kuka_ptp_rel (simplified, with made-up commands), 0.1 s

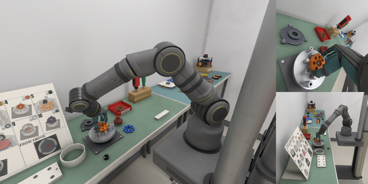R joints -60 37 -12 84 -27 77 124, 408 275 75, 0 0 -100, 43 -90 0, 36, tips 13 6 105, 13 71 105, 6 38 53. Torso joints 481. Base. Camera -71 489 453, 67 -63 -39, -68 -73 -1

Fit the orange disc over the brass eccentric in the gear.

PTP_REL {A1 0.04, A2 0.41, A3 0.00, A4 0.06, A5 0.01, A6 -0.42, A7 0.19}
GRIP(20.7)
